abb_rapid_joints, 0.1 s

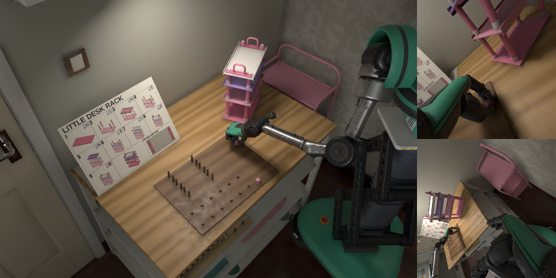R joints 8 55 -32 118 -81 56 -119, 306 -51 255, -49 86 -13, 64 26 -72, 96, tips 15 -12 123, 21 106 124, 4 106 125, -13 107 122, -28 104 102. L joints -36 13 47 94 39 -37 -6, 171 612 24, 4 5 -100, -75 -66 -6, 13, tips 15 -31 125, 24 -56 126, 6 -62 125, -10 -40 66, -21 -39 60. Torso joints 380. Base. Camera -848 728 1152, 68 0 -74, 0 -100 -1
T_ROB_R: MoveAbsJ [8.4,54.6,-31.8,118.4,-80.9,56.4,-119.4], vmax, fine, tool0;
T_ROB_R: g_MoveTo 96.0;
T_ROB_R: Set_thumb [15.0,-12.1,123.1];
T_ROB_R: Set_index [21.1,105.7,124.2];
T_ROB_R: Set_middle [4.0,106.3,125.3];
T_ROB_R: Set_ring [-12.5,106.7,121.6];
T_ROB_R: Set_little [-28.1,104.4,102.2];
T_ROB_L: MoveAbsJ [-35.5,13.4,46.8,93.8,38.6,-36.9,-5.9], vmax, fine, tool0;
T_ROB_L: g_MoveTo 12.6;
T_ROB_L: Set_thumb [15.2,-31.1,124.6];
T_ROB_L: Set_index [24.1,-55.7,125.7];
T_ROB_L: Set_middle [6.5,-61.9,125.0];
T_ROB_L: Set_ring [-9.8,-39.8,65.9];
T_ROB_L: Set_little [-21.4,-39.0,59.8];
Set_torso [380.1];
Set_base [0.0,0.0,0.0];

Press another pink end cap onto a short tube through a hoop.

T_ROB_R: Set_thumb [14.9,-12.0,123.1];
T_ROB_L: g_MoveTo 0.0;
T_ROB_L: Set_thumb [16.2,-40.1,122.6];
T_ROB_L: Set_index [23.2,-55.2,124.6];
T_ROB_L: Set_middle [6.5,-58.9,124.0];
T_ROB_L: Set_ring [-9.8,-39.8,62.9];
T_ROB_L: Set_little [-20.4,-39.0,56.8];
Set_base [0.0,0.1,0.0];
